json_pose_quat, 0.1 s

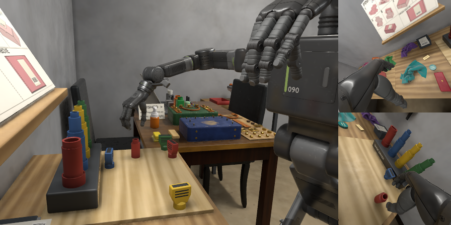R 384 -504 150, 0 0 -100, 99 17 0, 52, tips 15 13 124, 24 80 125, 7 80 125, -10 40 66, -21 39 59. L 467 159 407, 0 0 -100, -100 0 0, 96, tips 15 12 123, 21 -106 124, 4 -106 125, -13 -107 122, -28 -104 102. Base. Camera 821 406 434, -54 -81 -22, -84 55 2
{"right": {"position": [0.384, -0.504, 0.150], "rotation": [0.001, -0.644, -0.765, 0.001], "gripper": 0.052, "thumb": [0.015, 0.013, 0.124], "index": [0.024, 0.080, 0.125], "middle": [0.007, 0.080, 0.125], "ring": [-0.010, 0.040, 0.066], "little": [-0.021, 0.039, 0.059]}, "left": {"position": [0.467, 0.159, 0.407], "rotation": [0.001, -0.707, 0.707, 0.000], "gripper": 0.096, "thumb": [0.015, 0.012, 0.123], "index": [0.021, -0.106, 0.124], "middle": [0.004, -0.106, 0.125], "ring": [-0.013, -0.107, 0.122], "little": [-0.028, -0.104, 0.102]}, "base": [0.000, 0.000, 0.000]}

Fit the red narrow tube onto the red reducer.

{"right": {"position": [0.383, -0.504, 0.117], "rotation": [0.000, -0.641, -0.767, 0.001], "index": [0.024, 0.079, 0.125], "middle": [0.006, 0.080, 0.125]}, "left": {"position": [0.466, 0.160, 0.406]}}
